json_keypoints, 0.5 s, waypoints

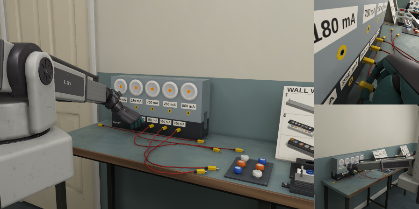R 787 257 849, 49 8 -87, 14 -99 -1, 0, tips 19 36 104, 19 59 104, 7 33 70, -7 29 64, -17 31 56. Base. Camera -220 -567 1205, 81 56 -18, 57 -82 1
{"arm": {"points": [728.5, 248.0, 952.9, 785.6, 267.1, 848.6, 788.4, 247.3, 848.4], "thumb": [18.7, 35.9, 104.0], "index": [18.9, 59.0, 104.4], "middle": [6.6, 32.8, 70.1], "ring": [-7.5, 29.1, 63.9], "little": [-16.7, 31.1, 56.2]}, "base": [0.0, 0.0, 0.000]}

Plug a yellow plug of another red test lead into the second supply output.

{"arm": {"points": [738.5, 251.8, 953.5, 795.8, 270.6, 849.2, 798.5, 250.3, 849.0], "thumb": [19.1, 40.0, 100.8], "index": [20.1, 52.2, 100.8], "middle": [6.6, 32.9, 70.2], "ring": [-7.8, 29.4, 62.7], "little": [-16.2, 31.1, 57.0]}, "base": [-0.1, 0.0, 0.000]}
